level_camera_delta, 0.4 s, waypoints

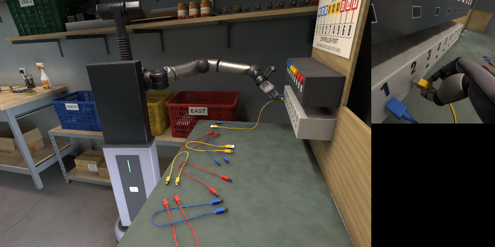R 453 339 1049, 60 79 -14, -18 -4 -98, 4, tips 13 27 104, 14 50 105, 5 38 52, -8 36 46. Base. Camera 521, -3 39 92, 100 7 0

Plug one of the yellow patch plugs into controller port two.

R503494506500519499496t503517493i502484493m500500500r500500500
